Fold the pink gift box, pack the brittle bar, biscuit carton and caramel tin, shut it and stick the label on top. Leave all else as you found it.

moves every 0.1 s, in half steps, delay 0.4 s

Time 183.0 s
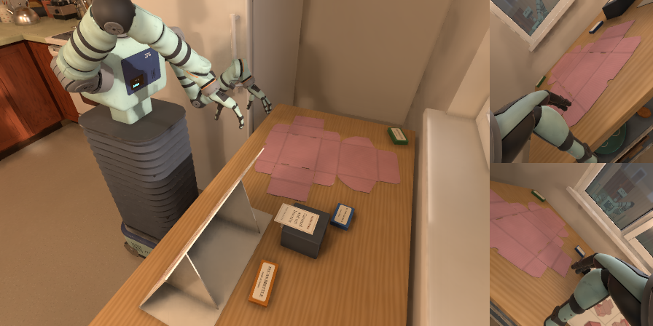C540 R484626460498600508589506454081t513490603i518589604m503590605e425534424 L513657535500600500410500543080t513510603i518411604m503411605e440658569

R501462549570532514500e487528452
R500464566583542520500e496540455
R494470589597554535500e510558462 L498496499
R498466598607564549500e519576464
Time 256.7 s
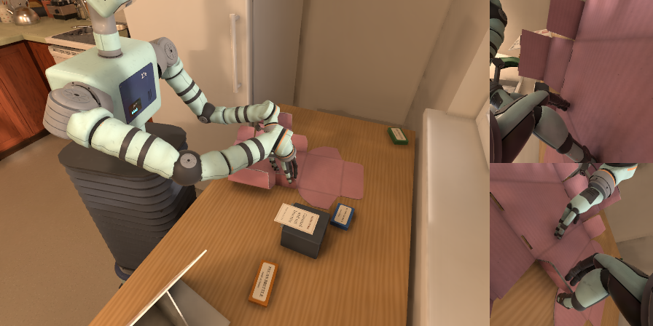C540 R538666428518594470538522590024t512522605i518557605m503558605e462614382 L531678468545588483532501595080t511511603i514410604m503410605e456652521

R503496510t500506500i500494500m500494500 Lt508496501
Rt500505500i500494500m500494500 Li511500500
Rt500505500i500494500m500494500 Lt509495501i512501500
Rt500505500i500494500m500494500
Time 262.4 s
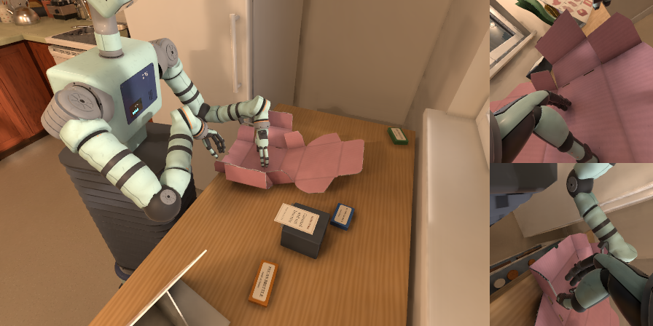C540 R474654450537590478536507593024t513521604i518558605m504557605e446630367 L514677472500600500481500598080t513511603i518411604m503410606e450654525

hold
hold
hold
hold
R498498500
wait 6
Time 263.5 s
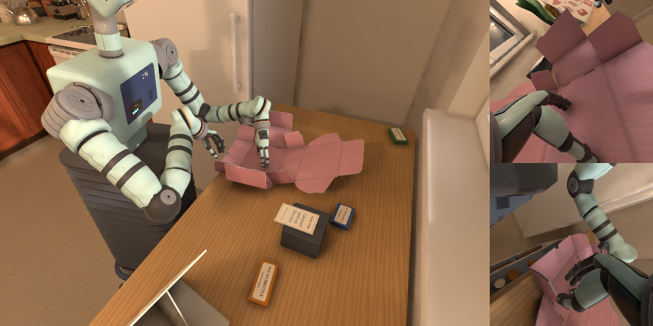C540 R473654451537590478536507593024t513521604i518558605m504557605e446630368 L514677472500600500481500598080t513511603i518411604m503410606e450654525

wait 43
R498502500
R494520500 L496504498
R492542503500502500500 L494512500500502500500
R492550503 L494520500502504500500
R492548505500502500500t500502501i500497500m500497500 L494524500
R499526508t500508501i500495500m500495500 L496524500504504502500m502501501
R505506512t500506500i500495500m500495500 Lm503502501
Rt500506500i500494500m500494500 Lm504502502
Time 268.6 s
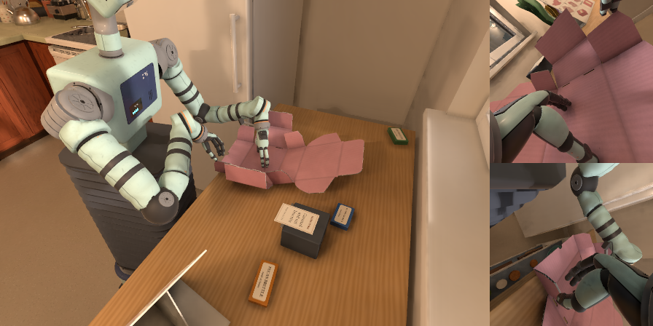C540 R472661451537590478537507593024t513521604i518558605m504557605e442634368 L514677472501600499482501598080t513511603i518411604m502409605e449654525

R504496502t500505500i500494500m500495500 Lt500498501
Rt500505499i500497499m500499499 Lt500497501m505502503
R500496500t501513496i499493497m500496498
Rt502520492i499489495m500494497 Lm505502503
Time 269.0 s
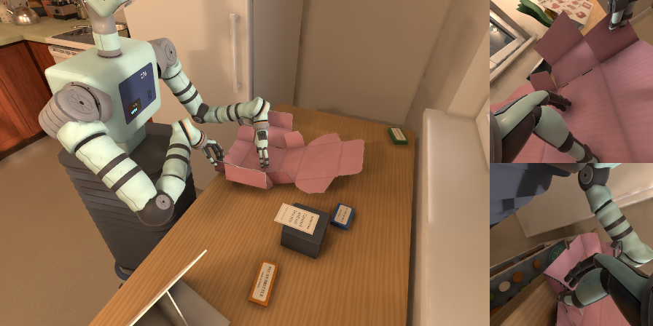C540 R472666453537590478538508592014t513527605i518553606m504553606e441636369 L514678472502600498483503599080t513512603i518411604m501410603e449654525

Rt502520491i499488495m500493497 Lt499497501m506502503
R504496500500502502500t502516493i500488495 Lt499496501
R518484501503502512500 Lm506502503
R534474499508500523500 Lm506503503
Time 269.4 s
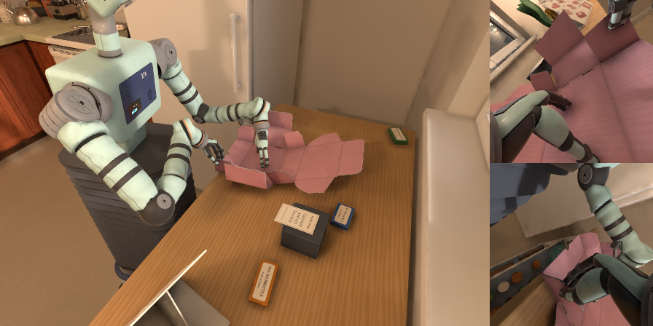C540 R472666453537590478538507592001t513534603i517547604m504548604e441636370 L514678472502600497483503598080t513512603i518411604m501410604e449654525

R542472493512500527500
R545474487512500529500 Lt499496501
R545480483510500529500 L494524498t498496501m507504503
R547486481510500527500
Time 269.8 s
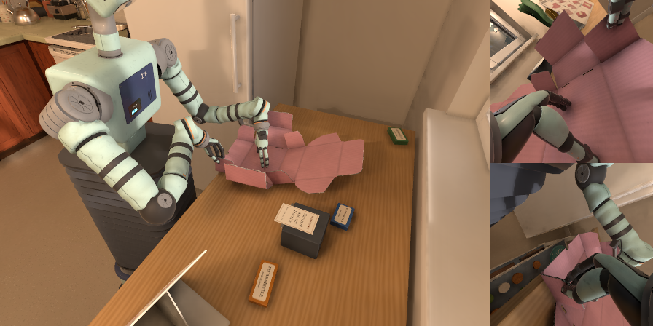C540 R474664454531593479538508592000t514536603i518546604m503547604e444632370 L514678472502600497483503598080t513511603i518411604m502409605e449654525

R549492480512500527500
R551498478512500529500 Lt498495501m507505502
R551504478510500527500
R549510480510502527500
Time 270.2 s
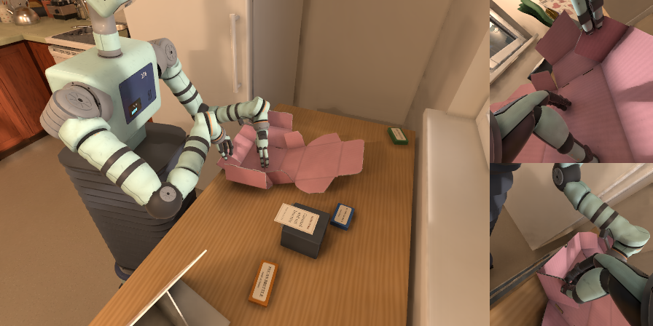C540 R483660452509599487536509593000t514536603i519546604m503547604e449625367 L514678472502600497482503598080t513511603i518411604m502409605e449654525

R545516481510502527500 Lm508505502
R543520481510500527500 Lt498494501m508506502
R541526483510500527500 Lt498493501
R535528485510500525500t500516493i498490496m500494498
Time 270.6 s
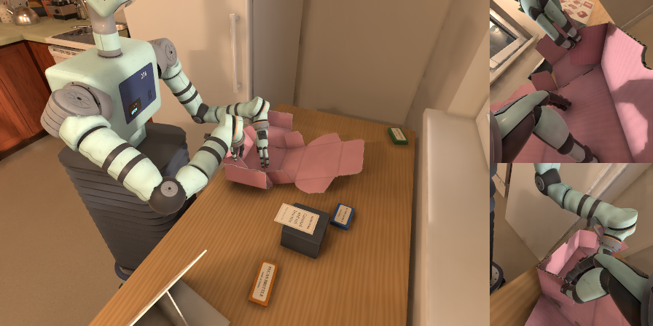C540 R492659448488599495534509594000t514535603i519545604m503547604e452621368 L514678472502600497482504598080t513512603i518411604m502409605e449655525

R519518491507500516500 Lt498492501
R508508493 Lm507507502
R502504496 Lt498494501m507508502
hold
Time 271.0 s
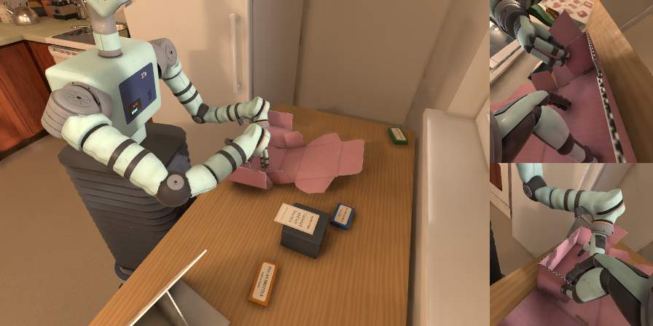C540 R500664445466594503532508594000t514535603i519545604m503547604e456621375 L514678472502600497482503598080t513511603i518411604m503409605e449654525

Lt498495500m506509503
Lm506509503
Lm505510503
hold
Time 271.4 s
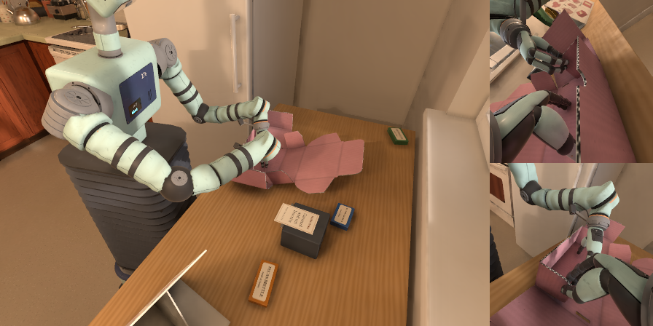C540 R502665445462592505531507595000t514535603i518545604m503547605e456621376 L514678472502600498482503598080t513511603i518411604m504408605e449654525

Rt500516492m501494496 Lt497494501
Lm505511503
hold
Lm505511503
hold
Lm504512503
hold
hold
hold
Lm504513503
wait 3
Lm504513503
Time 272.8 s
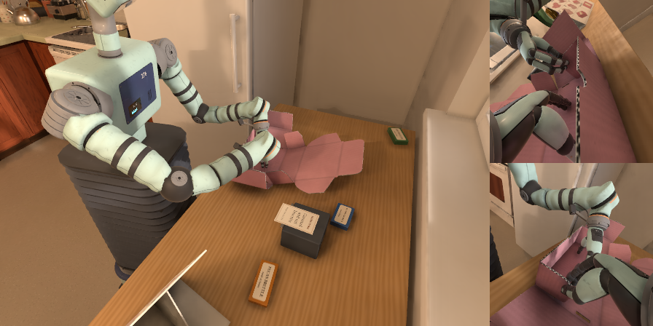C540 R502665445462592505532507595000t513535603i518545604m504547604e456621376 L514678472502600497483503598080t512511602i518411604m503410605e449654525

hold
Lm504514503
hold
hold
hold
Lm504514503
Rt499516493
hold
Lm504515503
hold
hold
hold
hold
Lt498494501
hold
Lm503515503
hold
Lm503516503
hold
Lt499494501
hold
hold
Lm504516503
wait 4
Rt500515493m500493496
Lt500494501
hold
L496522502
L496490500
L496442500t500491502i500503501m504520502e529486508
L500412506504508494500t500499502i500502501m501508500e535480515
L501416518503516480500t500502501m499492498e528478526
L504426528502524470500t500504500m498486498e518482529
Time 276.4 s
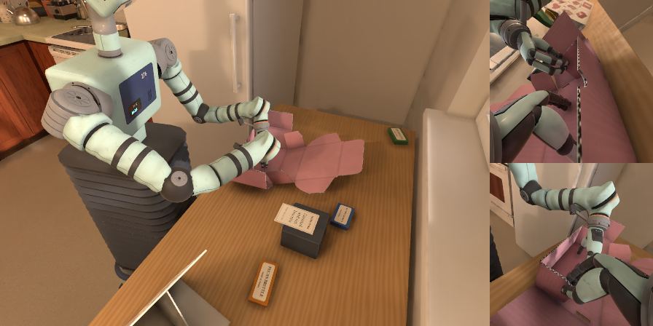C540 R502665445462592505532507595000t513535603i518545604m503546604e456621375 L514677472501600498483502599080t512507603i518411604m506417607e450654526

L506436534499528466500t501500500i499502500m497495498e512486527
L509452537499528464500t500495500i499505500e500494524
L513466541501526460500i500505500e487502519
L516482547503522458500t500496501i500502501m499500500e473510510
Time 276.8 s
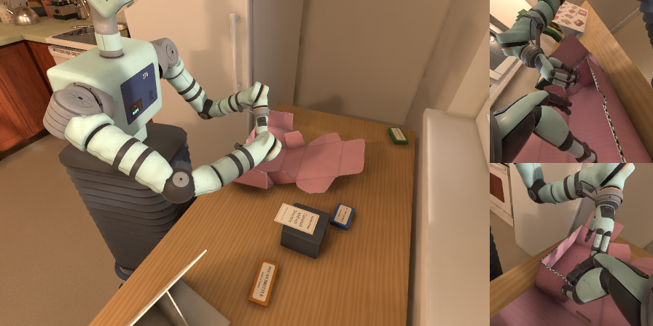C540 R502665444462592505532507595000t513535603i518545604m503546604e456621375 L515659476515599499494502600078t512507604i518413605m506419606e455650531

L516496555505518456500t500499500i500501500e458518503
L516506559505518454500i500502500e452522498
L518508557503516454500e453520493
L521534541501512466500e456520479
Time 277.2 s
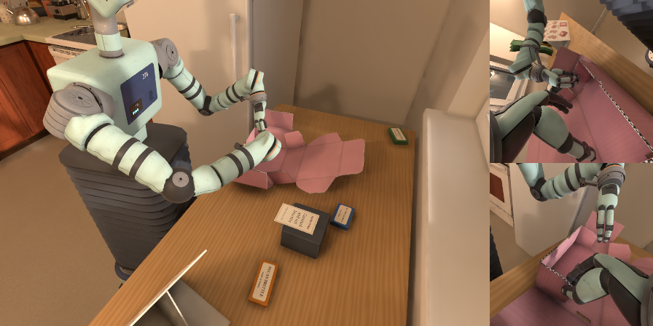C540 R502665444462592505532507595000t513535603i518545604m503546604e456621375 L519651485543590494515500599071t513502605i518418605m504419605e452651535

L519570519503506482500e463520463
L524584500e479516455
L531582488t500499500i500501500m500501500e499508464
L525562484i500501500m501500500e505502486
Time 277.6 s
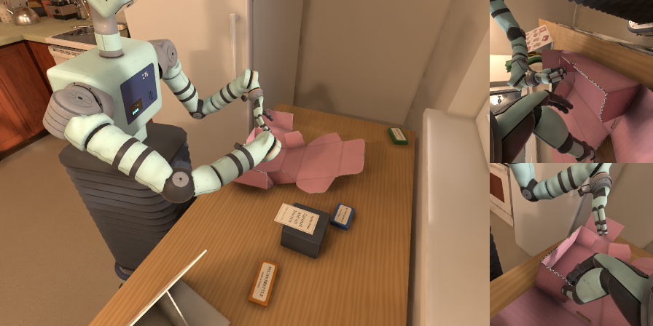C540 R502665444462592505532507595000t513535603i518545604m503546604e456621375 L524655497568572488525492596070t513502605i518420605m503419605e441655534

L511538487t500493501i500504501m500502500e502500500
L499518488t500487501i500508501m500505500e498500500
Rt500514494i499492497 L495512486t501480500i500513501m500508500
Rt500507498i500496499m500497499 L497510488t501480499i500513500m500507500
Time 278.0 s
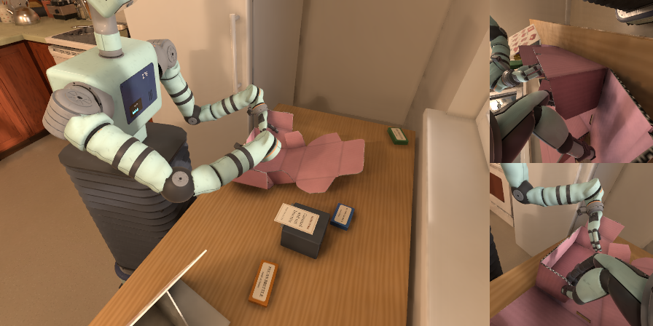C540 R502665444462592505532507595000t513535603i518545604m503546604e456621375 L531672496570570488526490596069t513501605i518420605m503419605e439657527

Rt500499500i501500500m500501500 Lt501484497i500511498m500508499
Ri500501500 Lt499505499i500501499m500507500
Rt500499500i500502500m500502500 L500506496500500496500t499514500i500494499m500502500
Rt500498500i500502500m500503500 Lt499518500i500493500
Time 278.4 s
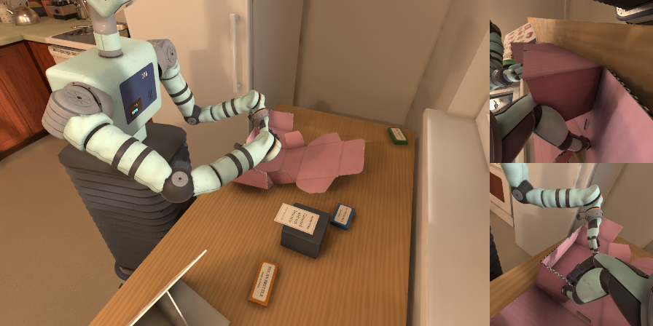C540 R502665444462593505532507595000t513534603i517545604m503546604e456621375 L530674493570571489525490596042t513484605i518432607m503426605e439657527

Rt500496500i500504500m500504500 L500506498t500513499m500499500
Rt500490501i500509501m500508501 Lt500508499
Ri500509501m500507501
Rt500493501m500506501 Lt500502500
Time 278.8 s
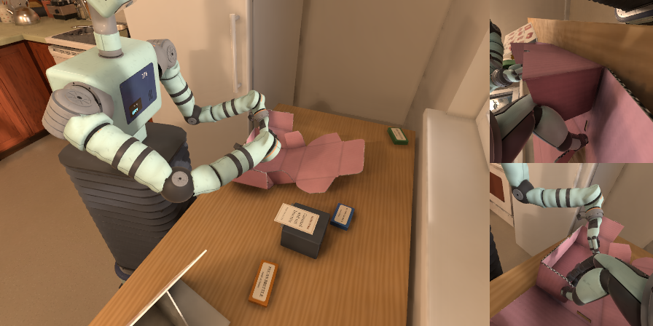C540 R502666444462593505532508595003t513532604i518547604m503548604e456621375 L530674493569571489526490596047t512490604i518431605m504431605e439657527

Rt500496500 Lt500500501
Lt501498501
Rt500499500 Lt501497501
R501492492t500498500i500502500m500501500 Lt501496500
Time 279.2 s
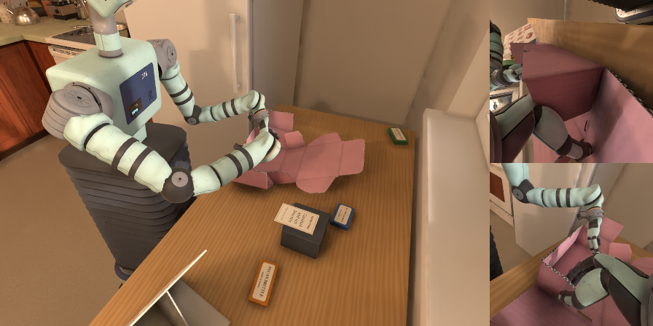C540 R502666444462593505532508595020t513523605i518556605m503556605e456621375 L530674493569571489526490596054t512497604i518430605m503430605e439657527

R507484483t500499500i500501500 Lt501496500
R522484478495500490500 Lt501496500
R540488475490502479500
R548490476490500473500 Lt500497500
